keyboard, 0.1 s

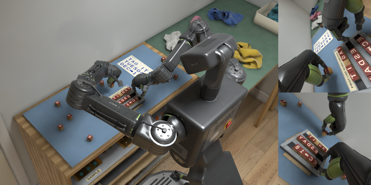R 64 1125 1056, -1 100 5, -79 -4 61, 16, tips 15 25 125, 15 69 126, 6 43 70, -10 40 63, -21 39 57. L -74 1114 1108, -20 97 15, -60 0 -80, 7, tips 15 -31 124, 16 -60 126, 7 -45 63, -10 -42 56, -22 -42 51. Base. Camera 1203, 4 73 68, 100 -6 0

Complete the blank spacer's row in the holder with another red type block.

R> d3 w4 q2 x1 little 0 0 2 L> s3 q3 x7
